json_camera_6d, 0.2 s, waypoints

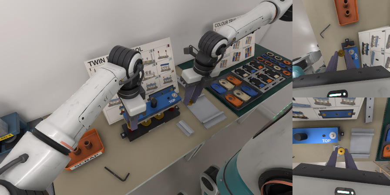R 186 14 615, -3 66 75, 93 -26 25, 27. L -52 90 516, -2 65 76, -46 -68 58, 27. Base. Camera 605, 2 -65 -76
{"right": {"position": [0.186, 0.014, 0.615], "rotation": [-0.360, -0.710, 0.605, 0.933, -0.256, 0.254], "gripper": 0.027}, "left": {"position": [-0.052, 0.090, 0.516], "rotation": [-0.890, 0.334, -0.311, -0.456, -0.679, 0.576], "gripper": 0.027}, "base": [0.000, 0.000, 0.000]}

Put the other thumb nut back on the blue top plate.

{"right": {"position": [0.159, -0.016, 0.607], "rotation": [-0.724, -0.532, 0.440, 0.690, -0.535, 0.488], "gripper": 0.000}, "left": {"position": [-0.061, 0.055, 0.527], "rotation": [-0.806, 0.436, -0.401, -0.592, -0.619, 0.516], "gripper": 0.000}, "base": [0.000, 0.000, 0.000]}
